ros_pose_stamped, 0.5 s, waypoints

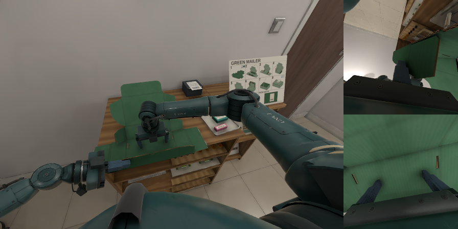R 456 -26 16, 8 0 -100, 0 -100 0, 110. L 359 88 58, 14 -90 -40, 99 16 -1, 0. Base. Head -15 42. Camera 109 -21 499, 72 -19 -67, -26 -97 0
right_pose: {position: {x: 0.4561, y: -0.0257, z: 0.0155}, orientation: {x: -0.999, y: -0.001, z: -0.042, w: 0.001}}
right_gripper: {position: 0.1098}
left_pose: {position: {x: 0.3587, y: 0.0878, z: 0.0578}, orientation: {x: 0.539, y: 0.640, z: -0.358, w: 0.414}}
left_gripper: {position: 0.0000}
base: {forward: 0.0000, left: 0.0000, turn_left: 0.000}
head: {pan: -0.261, tilt: 0.734}

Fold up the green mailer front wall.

right_pose: {position: {x: 0.4542, y: -0.0272, z: 0.0065}, orientation: {x: -0.999, y: -0.003, z: -0.038, w: 0.002}}
right_gripper: {position: 0.1100}
left_pose: {position: {x: 0.3847, y: 0.0852, z: 0.0529}, orientation: {x: 0.592, y: 0.620, z: -0.359, w: 0.369}}
left_gripper: {position: 0.0004}
